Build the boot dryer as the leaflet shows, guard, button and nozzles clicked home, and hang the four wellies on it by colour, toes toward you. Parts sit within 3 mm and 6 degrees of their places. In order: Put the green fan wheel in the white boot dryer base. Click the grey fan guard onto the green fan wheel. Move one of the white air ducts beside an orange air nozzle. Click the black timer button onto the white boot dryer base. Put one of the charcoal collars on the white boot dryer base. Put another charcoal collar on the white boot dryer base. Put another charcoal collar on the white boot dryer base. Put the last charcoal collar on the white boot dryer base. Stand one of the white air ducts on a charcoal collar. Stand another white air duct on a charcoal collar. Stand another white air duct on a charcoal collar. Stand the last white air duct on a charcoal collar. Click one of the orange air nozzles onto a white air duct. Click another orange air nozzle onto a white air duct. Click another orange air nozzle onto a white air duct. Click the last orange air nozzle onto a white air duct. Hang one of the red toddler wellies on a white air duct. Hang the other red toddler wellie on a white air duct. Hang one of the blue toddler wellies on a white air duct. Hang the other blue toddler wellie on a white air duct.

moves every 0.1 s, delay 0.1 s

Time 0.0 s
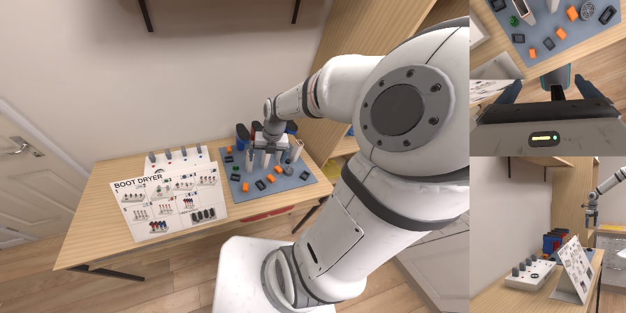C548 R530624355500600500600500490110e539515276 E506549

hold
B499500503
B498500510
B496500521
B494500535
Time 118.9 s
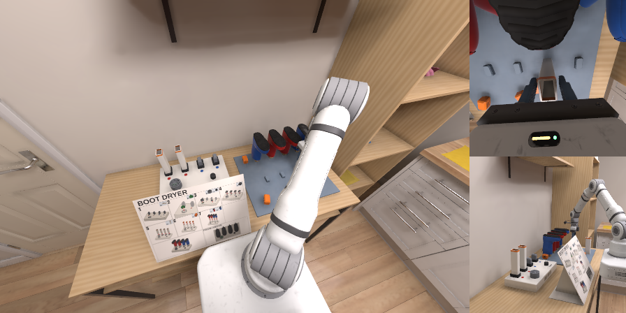C547 R594667402500600500595500530044e561547340 E483547

hold
hold
hold
hold
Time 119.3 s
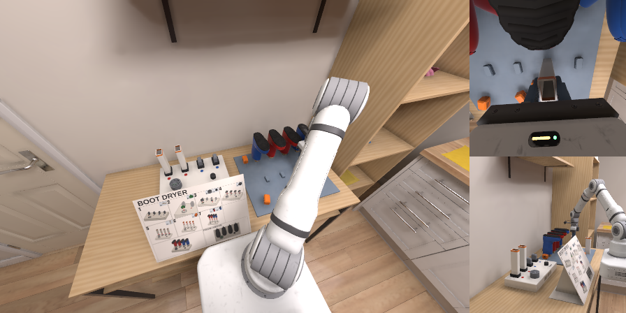C547 R594667402500600500595500530030e561547340 E483547

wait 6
R500487500
R499473499
R491459496
R481455491
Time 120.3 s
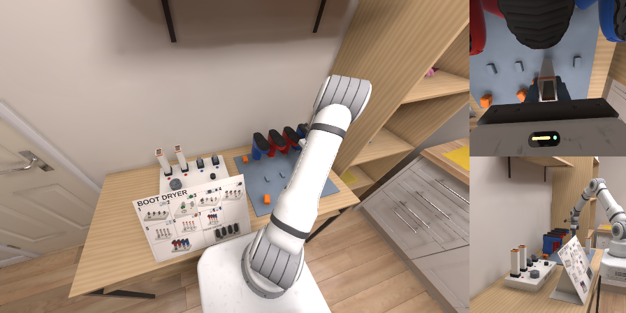C547 R594662402500600500595500530029e560545338 E483547

R467462485
R457474480
R451485478
R449492478
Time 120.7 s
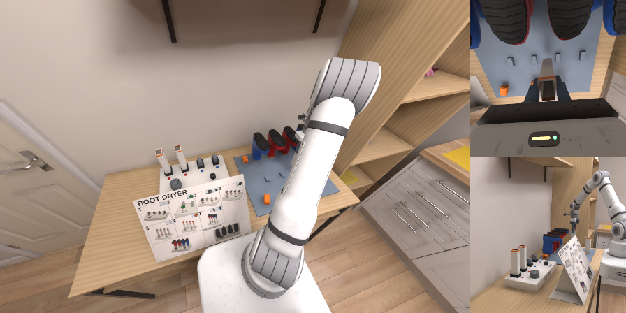C547 R582647396500600501595499530029e550533327 E483547

R447495479
R446496481
R445496484
R445497487
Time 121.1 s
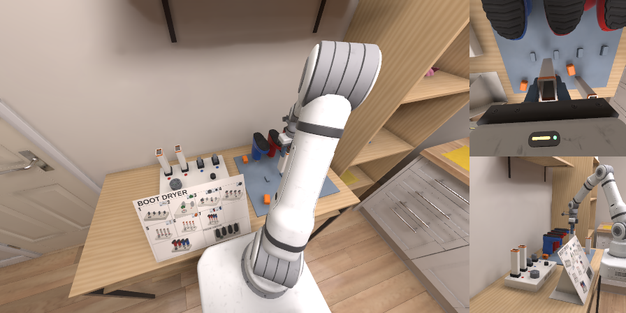C547 R559644387501600500595499530029e539525318 E483547

R444497491
R444496494
R443496497
R443496500
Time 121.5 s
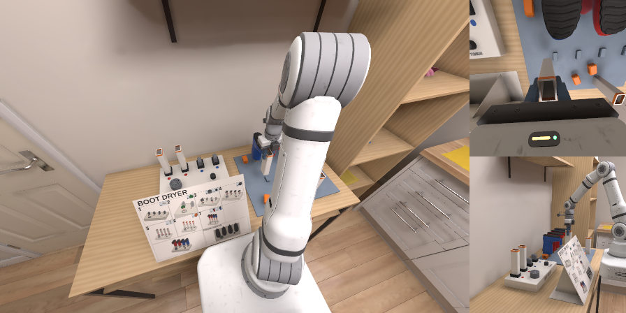C547 R536642383501600500595499530029e529522313 E483547

R443496503
R443496506
R444496509
R444496511
